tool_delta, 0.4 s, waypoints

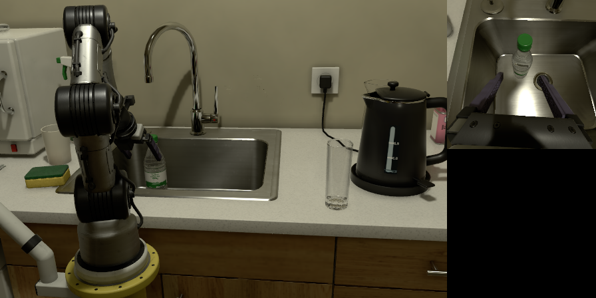R -240 460 1193, 15 77 61, 97 0 -24, 80. Camera 642, -1 35 94, 100 3 0

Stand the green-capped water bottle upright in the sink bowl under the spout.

R511499421502495497500
